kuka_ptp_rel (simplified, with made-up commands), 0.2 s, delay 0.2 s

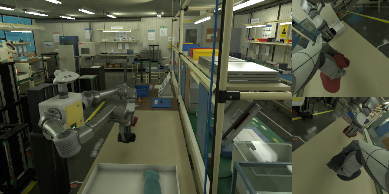R joints 72 62 -53 124 110 -65 -21, 516 -94 929, 1 1 -100, -10 99 1, 26, tips 15 29 134, 24 70 135, 7 71 135, -11 66 132. L joints 60 77 -43 138 102 -62 -3, 471 168 928, -1 1 -100, -21 98 1, 24, tips 15 -31 135, 25 -71 136, 7 -71 135, -12 -66 132. Torso joints 573. Base. Camera 930 -1320 1560, -21 94 -27, 98 21 -1

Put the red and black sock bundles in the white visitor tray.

R: PTP_REL {A1 -2.36, A2 4.71, A3 1.54, A4 -1.95, A5 4.08, A6 -1.65, A7 -6.87}
R: GRIP(24.0)
L: PTP_REL {A1 3.92, A2 -8.81, A3 -3.96, A4 -2.37, A5 -6.28, A6 -1.74, A7 6.81}
L: GRIP(22.8)
SET_torso({t1 0.8})
